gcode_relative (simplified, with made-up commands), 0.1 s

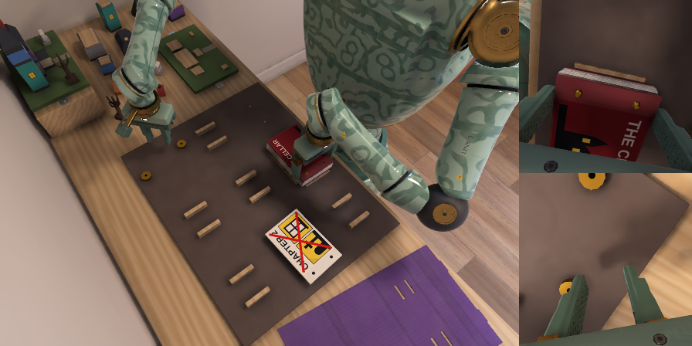R 543 -249 55, 1 0 -100, 60 -80 1, 38. L 297 73 51, -1 -1 -100, 99 -11 -1, 99. Base. Camera 717 342 823, -34 -38 -86, -74 67 0

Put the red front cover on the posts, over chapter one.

T2 G91 G1 X0.0 Y-0.5 Z-2.1 A0.0 B0.0 C0.0 S94.3
